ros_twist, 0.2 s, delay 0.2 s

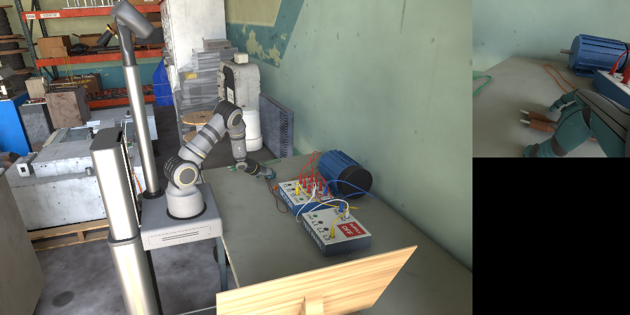R 466 305 9, 21 54 -81, 94 -34 1, 44, tips 17 -1 104, 15 76 105, 5 36 61. Base. Camera 39 -1062 764, 18 89 -41, 97 -23 -6

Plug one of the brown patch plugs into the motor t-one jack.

twist: {linear: {x: 0.000, y: -0.003, z: 0.045}, angular: {x: 0.00, y: 0.00, z: 0.00}}
gripper: {position: 0.062}
thumb: {thumb_x: -0.003, thumb_y: 0.016, thumb_z: 0.002}
index: {index_x: -0.001, index_y: -0.054, index_z: 0.014}
middle: {middle_x: 0.000, middle_y: 0.000, middle_z: 0.000}
cmd_vel: {linear: {x: 0.000, y: 0.000}, angular: {z: 0.00}}
